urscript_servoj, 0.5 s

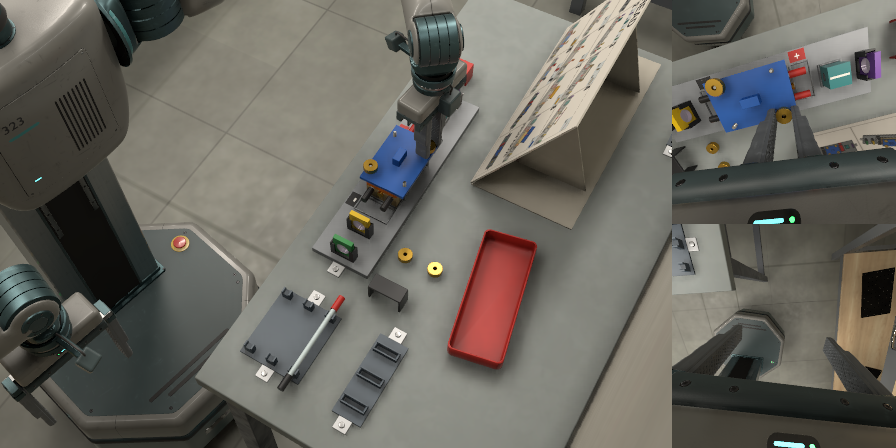R joints 97 50 -81 133 -77 97 -96, 437 -221 1025, 0 0 -100, 0 -100 0, 128. L joints 98 75 -95 114 93 -91 44, 496 459 956, 0 0 -100, -9 100 0, 23. Torso joints 676. Base. Camera 1054 -260 2198, -39 34 -86, 72 69 -5
servoj([1.6966, 0.8790, -1.4132, 2.3196, -1.3381, 1.7014, -1.6785]) # right
rq_move(0) # right
servoj([1.7074, 1.3113, -1.6610, 1.9949, 1.6186, -1.5923, 0.7691]) # left
rq_move(208) # left
set_torso([0.676])
set_base([0.000, 0.000, 0.0000])

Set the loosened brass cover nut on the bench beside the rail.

servoj([1.7305, 1.3105, -1.6813, 1.9928, 1.6249, -1.5914, 2.0713]) # left
rq_move(230) # left
